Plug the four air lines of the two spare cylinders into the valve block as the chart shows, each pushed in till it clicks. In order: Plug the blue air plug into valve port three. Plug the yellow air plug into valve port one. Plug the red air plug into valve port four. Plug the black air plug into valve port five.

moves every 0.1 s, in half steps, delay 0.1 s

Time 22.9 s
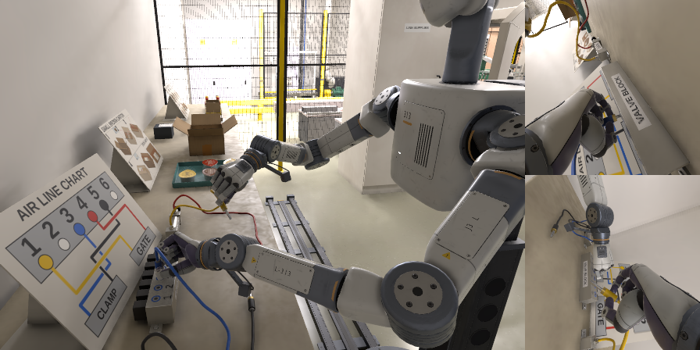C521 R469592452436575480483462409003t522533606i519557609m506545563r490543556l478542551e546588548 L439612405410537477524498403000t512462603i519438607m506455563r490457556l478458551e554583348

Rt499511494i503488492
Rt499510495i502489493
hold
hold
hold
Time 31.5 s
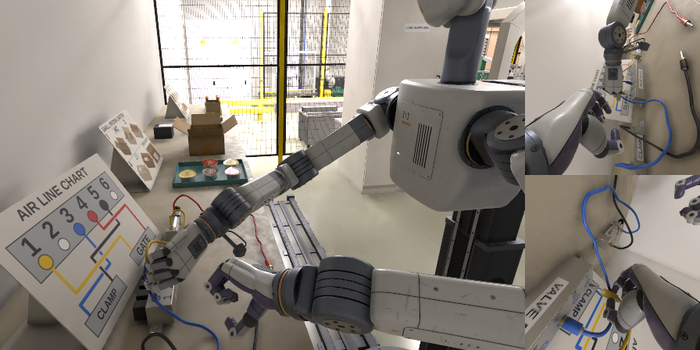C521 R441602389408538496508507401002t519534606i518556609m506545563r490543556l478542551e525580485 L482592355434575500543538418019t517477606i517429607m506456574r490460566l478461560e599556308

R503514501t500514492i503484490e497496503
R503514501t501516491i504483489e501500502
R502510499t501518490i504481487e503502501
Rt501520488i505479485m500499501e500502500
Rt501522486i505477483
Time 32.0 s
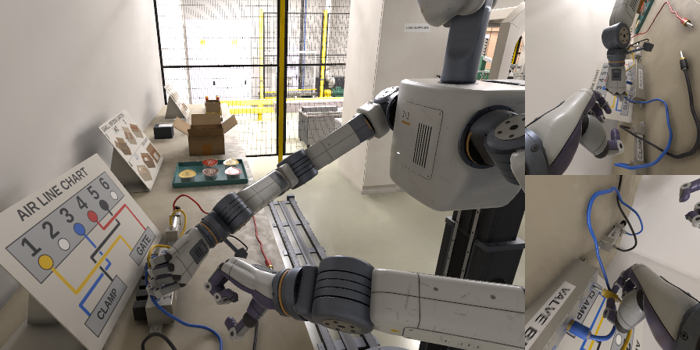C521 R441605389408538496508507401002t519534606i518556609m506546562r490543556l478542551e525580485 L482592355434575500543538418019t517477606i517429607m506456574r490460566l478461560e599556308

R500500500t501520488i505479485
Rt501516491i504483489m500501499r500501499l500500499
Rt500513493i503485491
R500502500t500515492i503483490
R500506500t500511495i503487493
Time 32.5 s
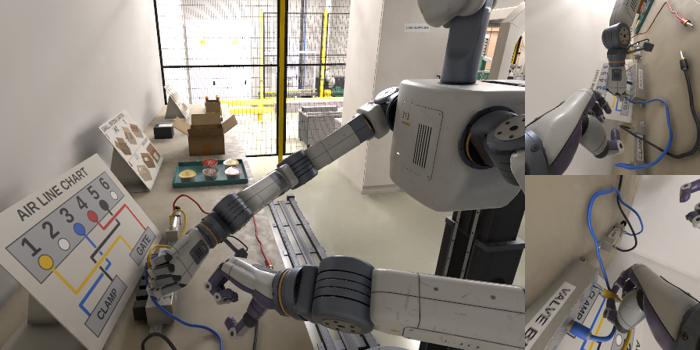C521 R441605389408538496508507401002t519534606i518557609m506546562r490544555l478542550e525580485 L482592355434575500543538418019t517477606i517429607m506456574r490460566l478461560e599556308

R502514499t500513493i503485491l501500501
R502522499t501515492i504483489m500499501r500500501
R500530500t501517490i504481487
R500538500t502519489i505480486e507508497
R500540500t502521487i505478484e505506498
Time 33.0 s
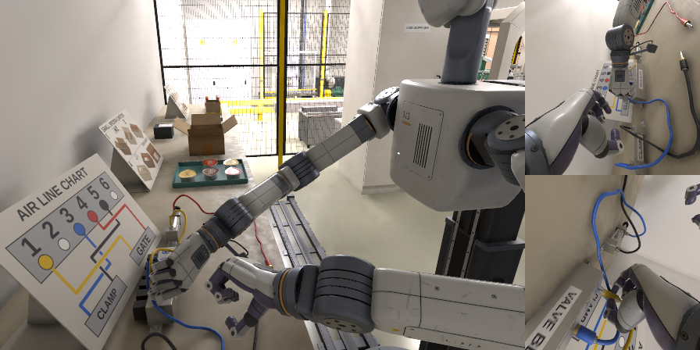C521 R442608389408538495508507401002t518534606i518556609m506545563r490544556l478542551e526581484 L482592355433575500543538418019t517477606i517429607m506456574r490460566l478461560e599556308

R499546503t503523486i505477483e505506496
R496548502e505506496
R496542502t504522486e503504497
R498534501e504504498
Re505506498
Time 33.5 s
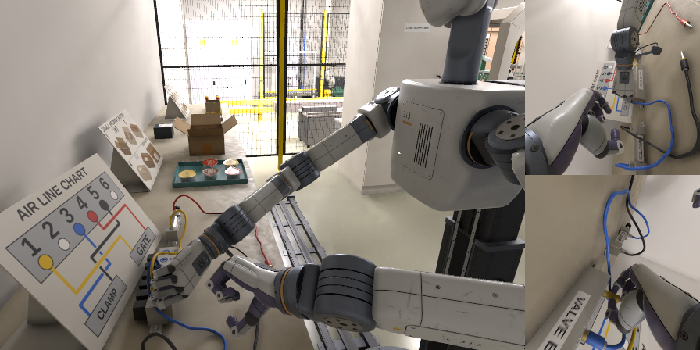C521 R442611389407537495508506401002t516534606i518557609m506545563r490544556l478542551e526581484 L482592355433575500543538418019t517477606i517429607m506456574r490460566l478461560e599556308

hold
R498532501
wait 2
R498522501
R498512501
R498502501
R498494501
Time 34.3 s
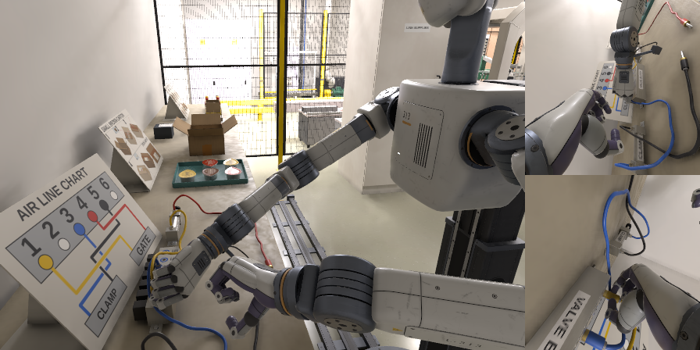C521 R442611389408538495508506401002t516534606i518557609m506545563r490544556l478542551e526581484 L482592355433575500543538418019t517477606i517429607m506456574r490460566l478461560e599556308

R498494501 L497500499
hold
hold
hold
Rt502520489i504479485m500500501r500499500l500499501
Rt501508495i502492493m500499505r500498503l501498502
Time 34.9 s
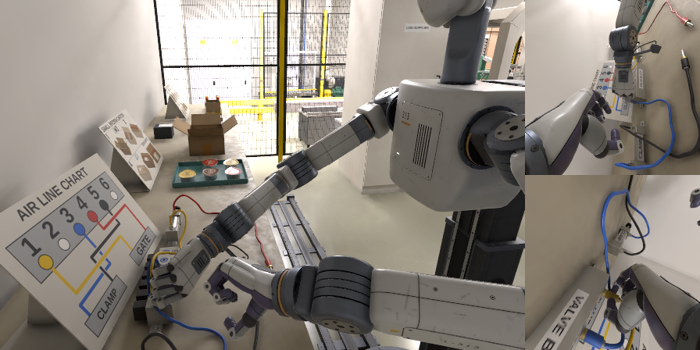C521 R442611389408538496508507401002t518534606i519557609m506545563r490544556l478542551e525580485 L482592355434575500543538418019t517477606i517429607m506456574r490460566l478461560e599556308

Rt500496499i499508497m500499509r500498507l500499505
Rt499491500i498514498m500501508r500498508l500498505
R502500499500500500500t498489501i498514499m500500506
Rt499491501i498512500r500499503l500500502
R500504500t499497500i498507500m500499502r500500502l501500502
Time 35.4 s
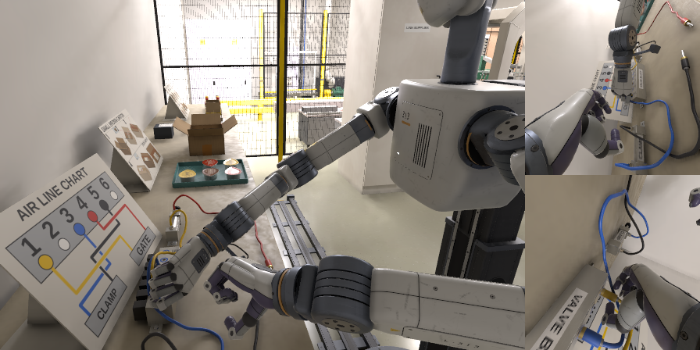C521 R442610389408538495508507401018t517524606i517570607m506544573r490540565l478539557e525580485 L482592355434575500543538418019t517477606i517429607m506456574r490460566l478461560e599556308

Ri499501501
Rt500501500i500497501l501500502
R503502501
R507502501i500497500l500500501
R512500501
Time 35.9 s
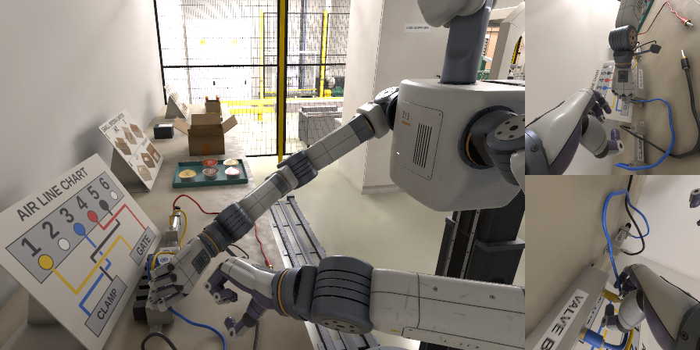C521 R442611389408538496508507401020t517523607i517572608m506543574r490540566l479540559e525580485 L482592355434575500543538418019t517477606i517429607m506456574r490460566l478461560e599556308

R518494501
R529484502
R540470502 L502502504502498499500
R549452502499500498500 L504504509506494495500
R552440503495504494500 L508508518512490488500
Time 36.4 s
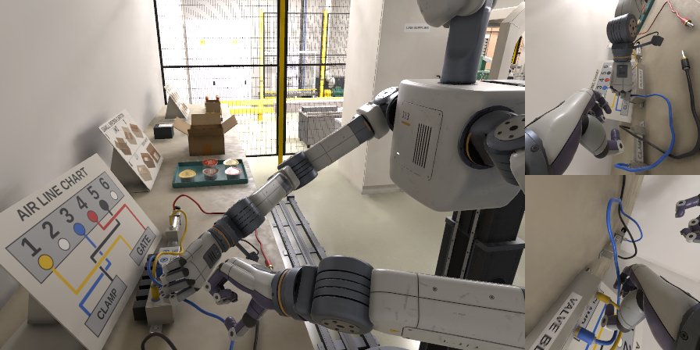C521 R449606390408538496508507401019t517523607i517571608m506543574r490540566l479539559e526582489 L482593355434575500544539419019t517477606i517429607m506456574r490460566l478461560e599556308

R551438505491510489500 L511514528518484481500
R544448511485516481500e500502511 L516518539523480474500
R537464514481520473500 L518520549528476470500
R531478521476522467500 L520520554533472465500
R535488528473526464500 L521522556534470465500
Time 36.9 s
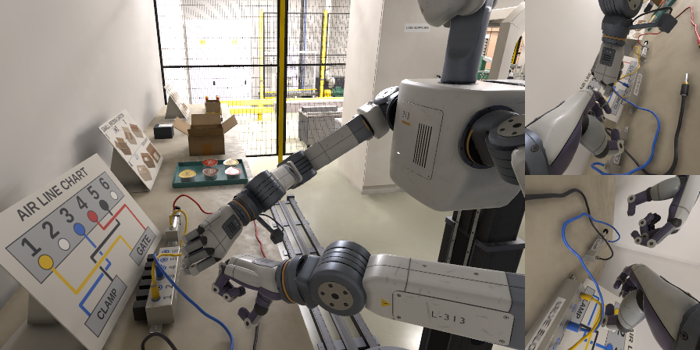C521 R461594392415552500496495400019t517523607i517570608m506543574r490540566l479539559e526583493 L486597365450587506564541435019t517477606i517429607m506456574r490460566l478461560e597554308

R537494538469528461500 L522522554534470465500
R540498545469528461500 L523524555534470465500
R544502553471528460500 L520526554536470464500
R546506558471530460500 L520530553536468464500
R549510564470530459500e534538535 L518534549534470465500
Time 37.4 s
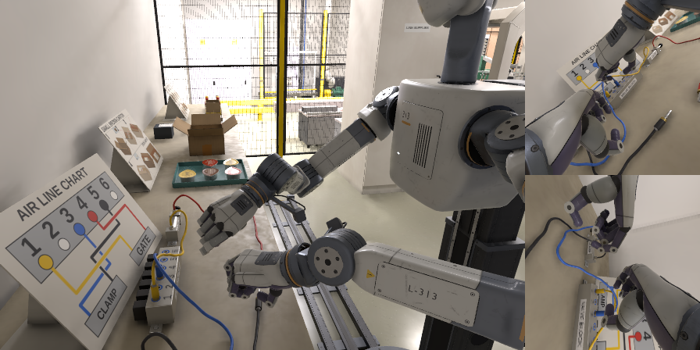C521 R473594405440580500465474410019t517523607i517570608m506543574r490540566l479539559e534594498 L493604380477594526591530470019t517477606i517429607m506456574r490460566l478461560e592562311

R549514565470528459500e522526554 L515542544534470463500
R548518566471528460500e518518564 L510546537531472466500
R548524568470528459500e531526558 L508550532526476471500
R548526566470528459500 L505546522521482477500
R547528564470528459500 L504536514514488487500
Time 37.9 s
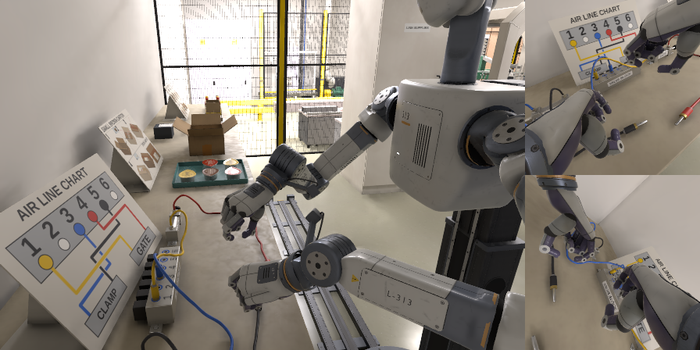C521 R485599419467594489437469428019t517523607i517570608m506543574r490540566l479539559e539600509 L496614390493589544599510495019t517477606i517429607m506456574r490460566l478461560e589570315

R543532560471528460500 L501524508508494494500
R539536557471530460500 L500512504
R536540550471530460500
R530544541471528460500
R526546534472526462500
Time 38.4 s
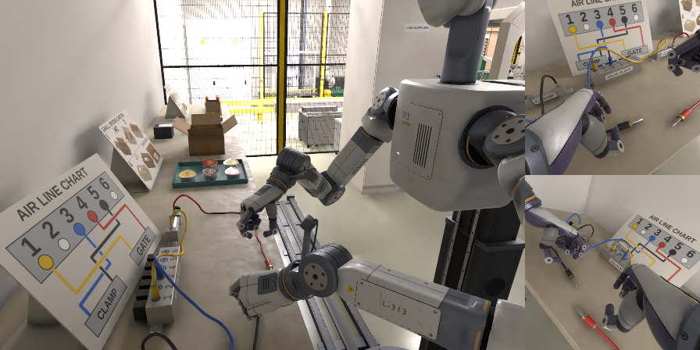C521 R497608433494595468413480455019t517523607i517570608m506543574r490540566l479539559e555610519 L497618391496587549600505500019t517477606i517429607m506456574r490460566l478461560e589573317

R520546524476522467500
R516542515482516475500
R510534507489510485500
R506522504494506492500
R503512501
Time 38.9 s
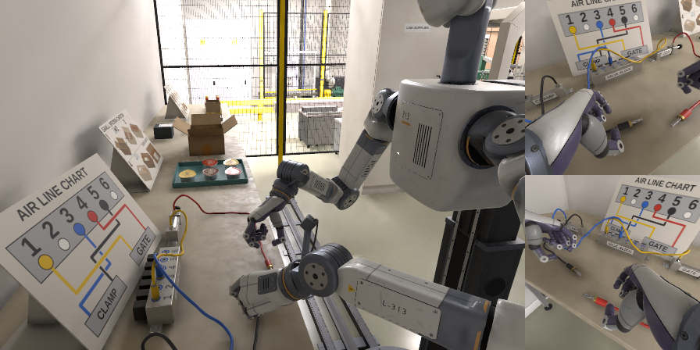C521 R501617437509588452405494471019t517523607i517570608m506543574r490540566l479539559e569616522 L497618391495587549600505500019t517477606i517429607m506456574r490460566l478461560e589573317

R500504500
hold
hold
R502506495500502500500 L500508504
R504516489500504500500 L499518512
R505530482500506500500 L499530518499502498500e489514509
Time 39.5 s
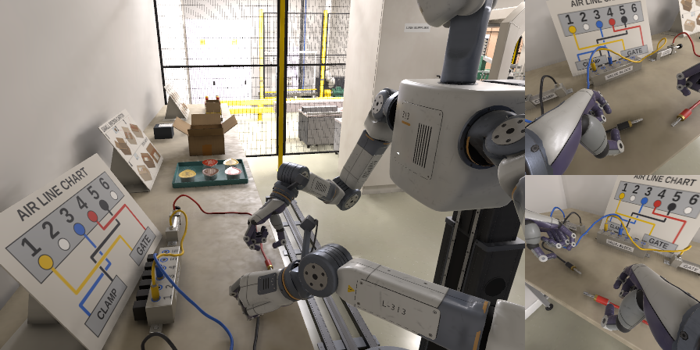C521 R502619436509587452404495472019t517523607i517570608m506543574r490540566l479539559e570616522 L497619392495587549600506500019t517477606i517429607m506456574r490460566l478461560e589573317

R504538480500506500500 L498538521e488516512
R503538483500506500500 L497538517
R503532488 L500534515
R503524492 L500524509
R503516497 L500514504
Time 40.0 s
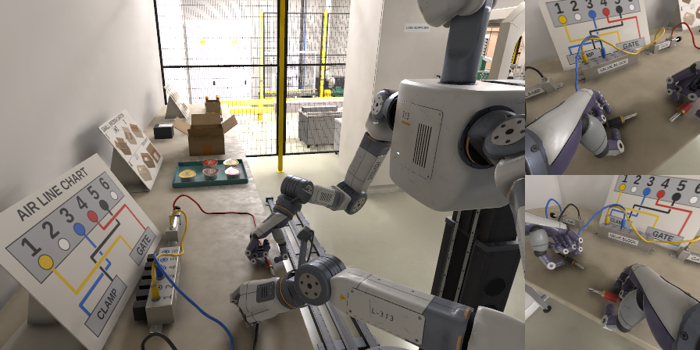C521 R503628432507587452403495476019t517523607i517570608m506543574r490540566l479539559e575618519 L496628396497587548600505499019t517477606i517429607m506456574r490460566l478461560e587577320

L498506501
R500506500
hold
hold
Lt499500501
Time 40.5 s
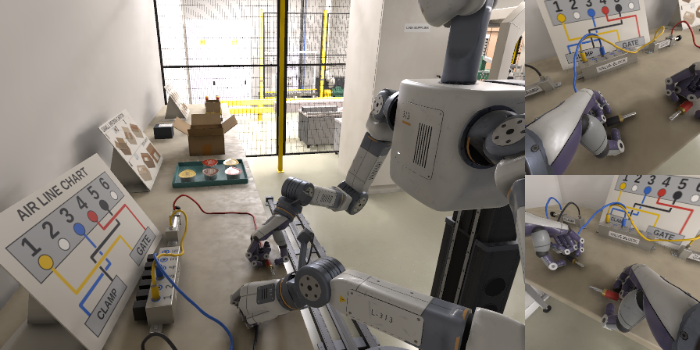C521 R503628432507587451403495476018t517524606i517570608m506543574r490540566l479539559e576618518 L496628397496587548600505499019t517477606i517429607m506456574r490460566l478461560e586578320

Rt500503501i501495500 Lt500495501i500505501
R499506498 L500506500i500505500
R498506496i501495500 Lt500496500i501505500
Rt500503500i501495500 Li501505500
Ri500495500 Lt499499500i500505500
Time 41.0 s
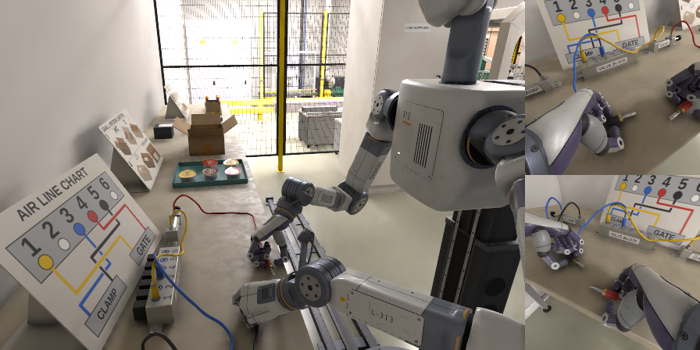C521 R503628432507587451403495476013t518527606i518565608m506543574r490540566l479539559e576619518 L496629397496587548600505499012t518473606i518435608m506456574r490460566l478461560e586578320

Rt499503500i500495500 Lt499498500i500505500
Rt499503501i500495500 Lt499497501i500505500
Rt499504501i500495500 Lt500496501i501505500
Ri500499500 Lt500496501i501505500
Ri500499499 Lt499497500i500501499
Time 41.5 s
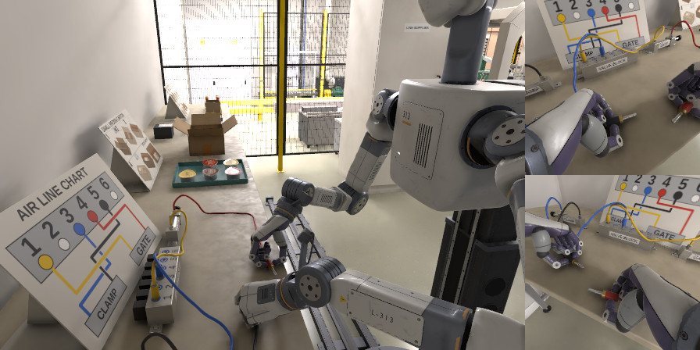C521 R503628432507587452403495476005t518531606i518558609m506543574r490540566l479539559e576619518 L496629397496587548600505499005t518469606i518442608m506456574r490460566l478461560e586579320

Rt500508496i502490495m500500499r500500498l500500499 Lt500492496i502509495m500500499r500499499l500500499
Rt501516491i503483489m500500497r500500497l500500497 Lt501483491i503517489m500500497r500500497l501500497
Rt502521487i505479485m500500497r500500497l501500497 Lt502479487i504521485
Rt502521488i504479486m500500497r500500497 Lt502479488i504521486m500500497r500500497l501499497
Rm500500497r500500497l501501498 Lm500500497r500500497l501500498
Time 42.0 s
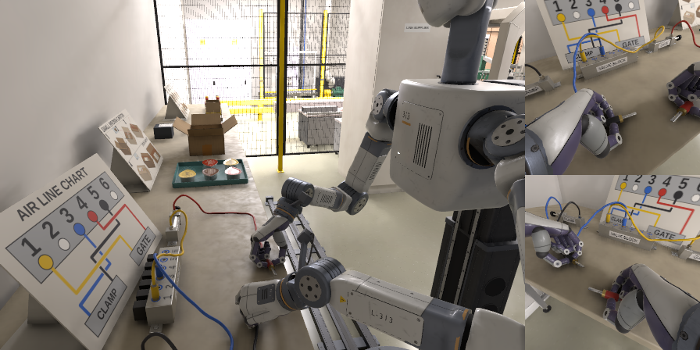C521 R503629432507587452403495476002t518533605i519557607m506543571r490540563l479539557e576619518 L496629397496587548600505499002t519467606i519443608m506456571r490460563l479461557e586579320

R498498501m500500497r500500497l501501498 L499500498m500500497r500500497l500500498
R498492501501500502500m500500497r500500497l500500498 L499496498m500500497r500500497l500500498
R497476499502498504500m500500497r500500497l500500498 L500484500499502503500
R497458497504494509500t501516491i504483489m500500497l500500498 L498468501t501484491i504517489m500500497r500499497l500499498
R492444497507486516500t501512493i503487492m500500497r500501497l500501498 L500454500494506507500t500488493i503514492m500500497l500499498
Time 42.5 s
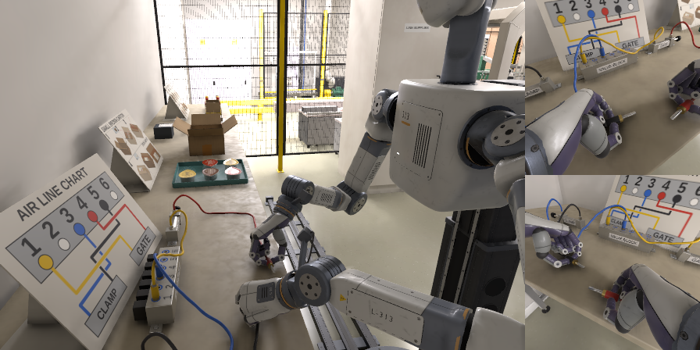C521 R502625432506588452403493475001t519534606i519557608m506544566r490540559l479540553e575618518 L496627397496588548600506498002t519466606i518443608m506456567r491460559l479460554e587578320

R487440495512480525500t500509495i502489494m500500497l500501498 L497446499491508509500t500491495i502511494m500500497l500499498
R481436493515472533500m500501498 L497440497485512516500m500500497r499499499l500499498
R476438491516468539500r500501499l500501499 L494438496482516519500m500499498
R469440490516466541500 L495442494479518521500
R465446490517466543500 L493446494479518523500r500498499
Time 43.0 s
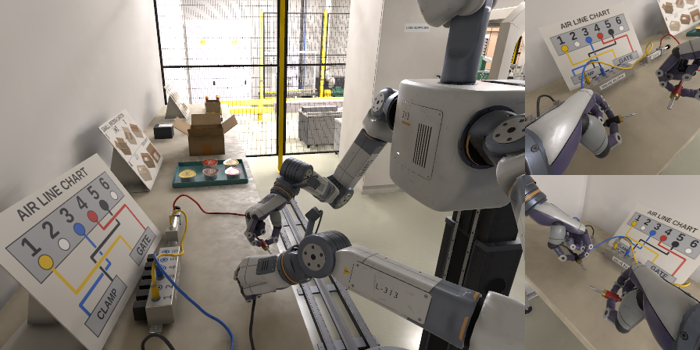C521 R498611430491592463415473454002t518534606i518557608m506544563r490541556l478542551e563614520 L495613396490592539598516487002t519466606i518443609m506455562r490459556l478459551e586573318

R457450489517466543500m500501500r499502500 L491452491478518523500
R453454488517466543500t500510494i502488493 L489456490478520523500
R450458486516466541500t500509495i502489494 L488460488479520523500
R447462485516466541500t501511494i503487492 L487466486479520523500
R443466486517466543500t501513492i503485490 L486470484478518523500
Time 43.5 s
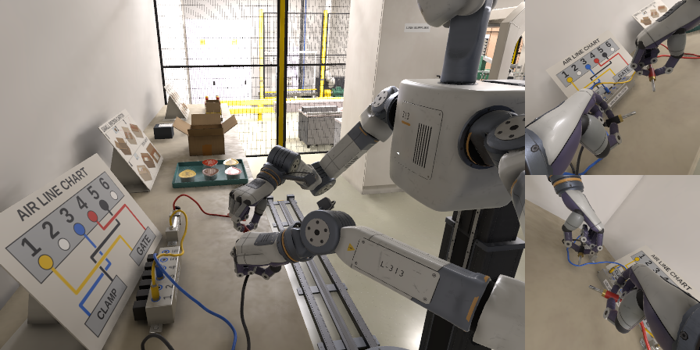C521 R485598427467590471447457427003t518534606i518557608m506545563r490543556l478542551e548603525 L492601392476594524589531467002t519466606i518443609m506455562r490457556l478458551e585567315

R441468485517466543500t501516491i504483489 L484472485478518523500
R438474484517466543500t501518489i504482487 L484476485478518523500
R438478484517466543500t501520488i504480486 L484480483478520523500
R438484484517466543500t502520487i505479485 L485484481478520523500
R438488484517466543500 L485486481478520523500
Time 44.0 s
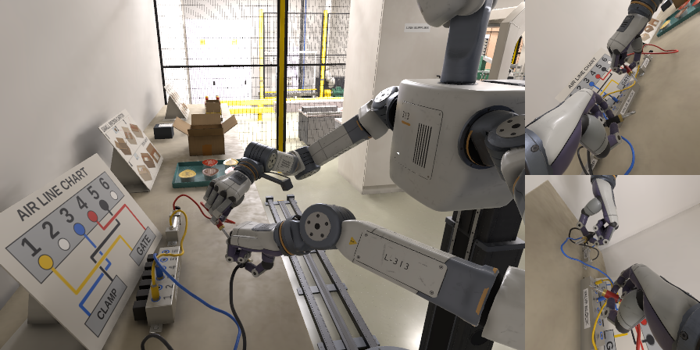C521 R469591424444578471488458410002t519534606i519557608m506545563r490543556l478542551e535590528 L487595388460591511575539446002t519466606i518443609m506455562r490457556l478458551e585563314

R439496482517464543500 L485490482480518524500
R440500483517466543500 L484492483480518524500
R441506485517466543500 L484494483478518523500
R442512484517466543500 L485496482478518523500
R444520484516466541500t500516491i504483488m500500499r500500499 L489498485480516520500
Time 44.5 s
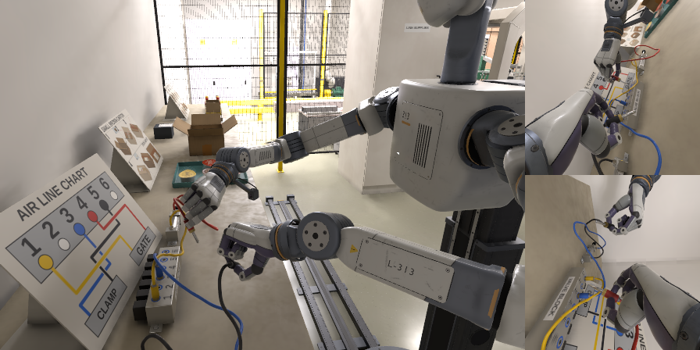C521 R453590419428559463528475407002t520534606i518557608m506545563r490543556l478542551e525575527 L483593383443582502556541428002t519466606i518443609m506455562r490457556l478458551e587559312

R447528480517468538500t499512493i503485491 L490500487483514516500
R454536481515474533500t498508496i502489494 L491500491488512512500
R461536482511480528500 L495500494493508508500
R470530487506486517500
R481522491504492509500t500509495m500500501
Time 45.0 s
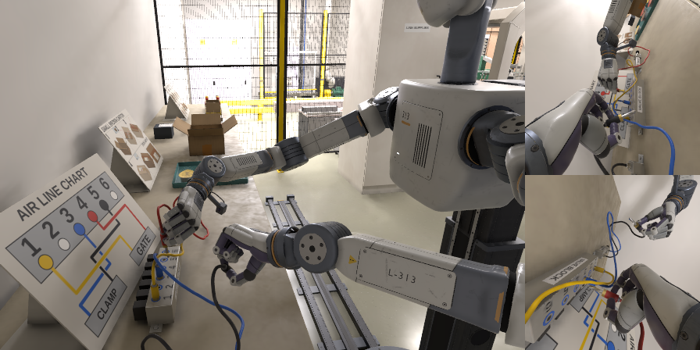C521 R441597414424543452552498415003t518534606i518557609m506545562r490543556l478542551e523577514 L480592380434575500543538418002t519466606i518443609m506455562r490457556l478458551e587556311

R491512495
hold
R500500500
hold
hold
hold
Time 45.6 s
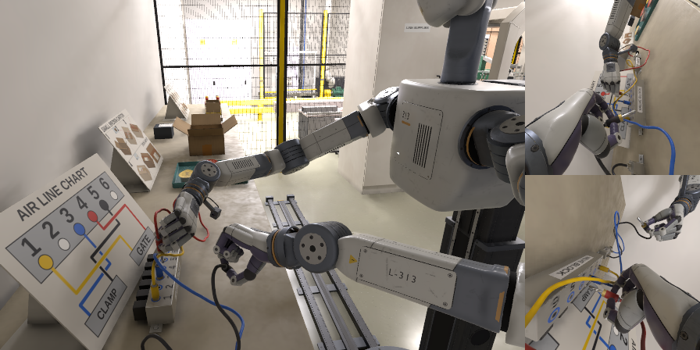C521 R439599413424542451554500416003t519534606i518557609m506545563r490543556l478542551e522578509 L480592381434575500543538418002t519466606i518443609m506455562r490457556l478458551e587556311

hold
hold
L500500500498500501500
hold
hold
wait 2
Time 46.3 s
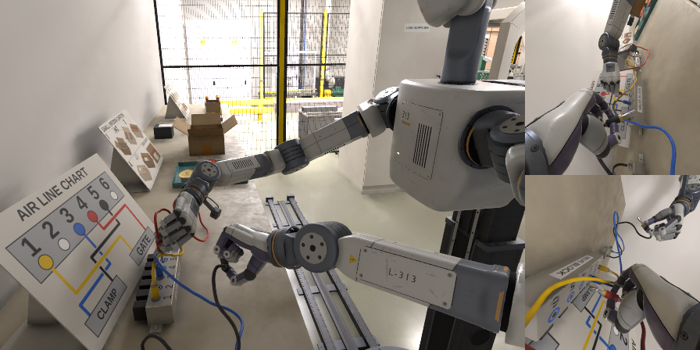C521 R439599413424542451554500416003t519534606i518557609m506545563r490543556l478542551e522578509 L480592381434575499543538418002t519466606i518443609m506455562r490457556l478458551e587556311

Lt499491496i503512492
hold
hold
hold
hold
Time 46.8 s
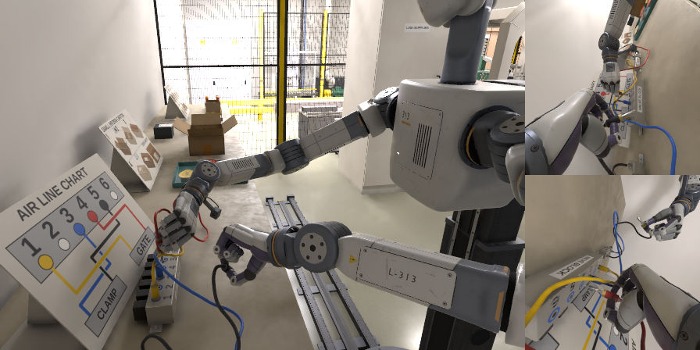C521 R439599413424542451554500416003t519534606i518557609m506545563r490543556l478542551e522578509 L480592381434575499543538418002t519466606i518443609m506455562r490457556l478458551e587556311

hold
hold
hold
hold
hold
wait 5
